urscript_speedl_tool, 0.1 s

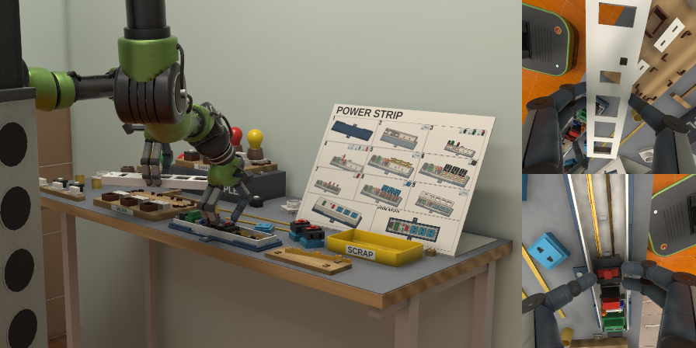R -75 413 1619, 0 100 0, -70 0 -72, 31, tips 0 -24 129, 12 24 131, -12 23 130. L -238 337 1767, 0 100 -1, 25 1 97, 51, tips 0 33 145, 12 -35 146, -12 -35 146. Base. Camera 444, 0 18 98, 100 0 0

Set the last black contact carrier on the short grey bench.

speedl(in_tool([-0.002, 0.001, 0.009, 0.02, -0.03, 0.01]), a=5) # right
rq_move(196) # right
set_thumb([0.000, 0.000, 0.000]) # right
set_index([0.000, 0.000, 0.000]) # right
set_middle([0.000, 0.000, 0.000]) # right
speedl(in_tool([0.000, 0.000, 0.000, 0.00, 0.00, 0.00]), a=5) # left
rq_move(181) # left
set_thumb([0.000, 0.000, 0.000]) # left
set_index([0.000, 0.000, 0.000]) # left
set_middle([0.000, 0.000, 0.000]) # left
set_base([0.000, 0.000, 0.00])
